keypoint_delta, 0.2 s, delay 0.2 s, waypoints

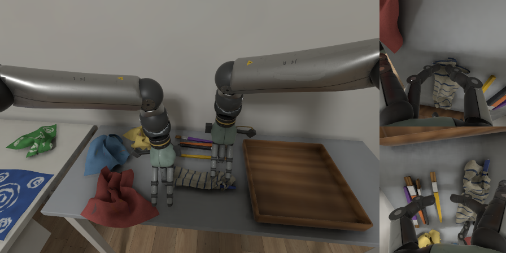R 106 500 428, -1 100 -1, -12 -1 -99, 27, tips 0 -23 129, 23 103 129, 0 21 130, -23 100 131. L -66 531 353, 12 98 -14, 12 12 99, 7, tips 0 14 145, 23 -102 129, 0 -11 147, -23 -102 130. Base. Camera 552, 0 66 76, 100 0 0

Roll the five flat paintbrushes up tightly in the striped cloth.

R518495448502499497503500505t500500500i500500500m500500500r500503497 L500501500501500504500499495t500502500i500500500m500500500r500498499 B500500500
